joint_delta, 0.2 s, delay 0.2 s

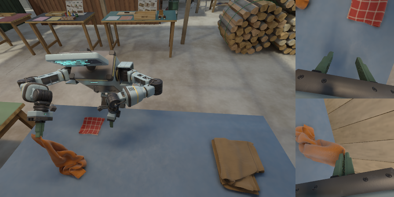R joints 141 23 -87 85 -121 71 -26, 705 -76 1123, 82 11 -56, 56 1 83, 3. L joints 137 55 -91 113 103 -83 -33, 488 221 953, 9 -21 -97, -100 1 -10, 61. Torso joints 329. Base. Camera 998 541 1736, -69 -9 -72, -9 100 -4

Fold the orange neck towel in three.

R557457542430542522449502
